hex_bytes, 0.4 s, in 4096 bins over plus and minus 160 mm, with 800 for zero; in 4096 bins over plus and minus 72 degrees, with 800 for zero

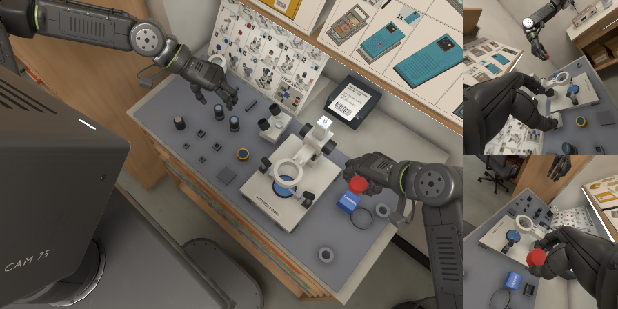R 240 659 228, 0 100 0, -63 0 78, 28, tips 13 18 104, 20 59 105, 5 59 105, -8 35 47, -18 35 43. L -63 613 415, 24 97 -10, -91 26 34, 59, tips 13 -3 104, 20 -75 106, 5 -75 105, -8 -34 55, -17 -33 50. Base. Camera 883, -4 91 42, 100 5 0

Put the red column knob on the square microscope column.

6D1BDF61E7F77FF860D3B800800800800800800800800800800800800800800800805804807800800800435800800800800800800800800800800800800800800800800800800
